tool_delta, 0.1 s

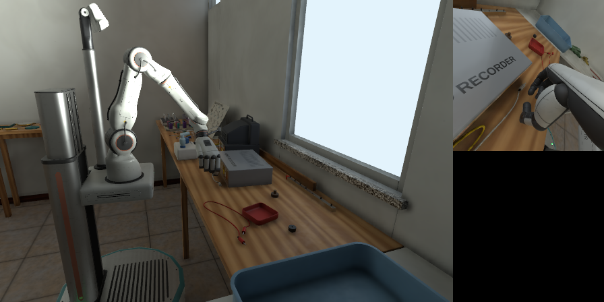R -67 517 1255, -1 100 0, 43 0 -90, 11, tips 24 44 155, 25 90 157, 9 62 105, -14 57 94, -30 56 84. Base. Camera 1358, 1 30 96, 100 -2 0

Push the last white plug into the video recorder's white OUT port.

R501498501500500502499t499500500i500500500m500500500r500500500l500500500 B500500500
